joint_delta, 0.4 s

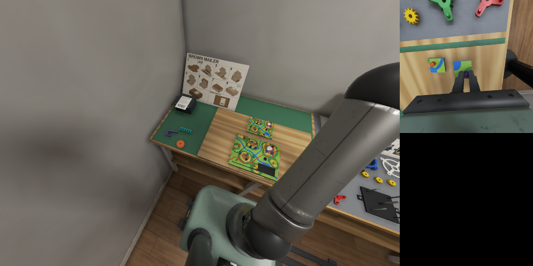R joints 8 34 -34 120 34 35 25, 393 -255 71, 0 0 -100, -100 0 0, 12. Torso joints 526. Base. Camera -2 175 724, 51 20 -84, 37 -93 0

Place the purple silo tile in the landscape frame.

R346392453628451465618488 B500500500
